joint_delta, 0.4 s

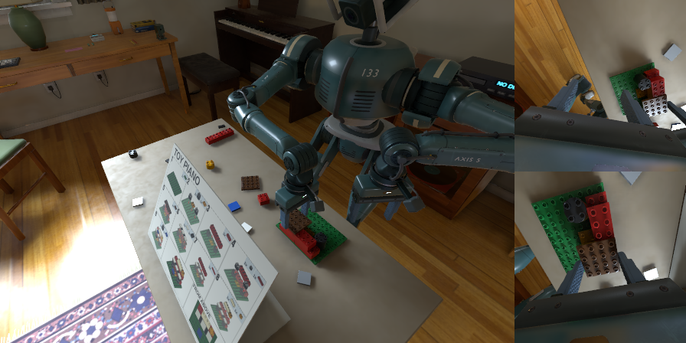R joints 82 0 -86 74 -99 91 -5, 462 73 59, 0 0 -100, 98 -20 0, 63. L joints 102 60 -99 122 96 -88 -75, 379 237 121, 0 0 -100, 70 -72 0, 78. Torso joints 250. Base. Camera 854 310 633, -54 -52 -66, -67 75 -4

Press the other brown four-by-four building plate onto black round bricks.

R501499500498504503499515 L501500501500501499500500 B500500500
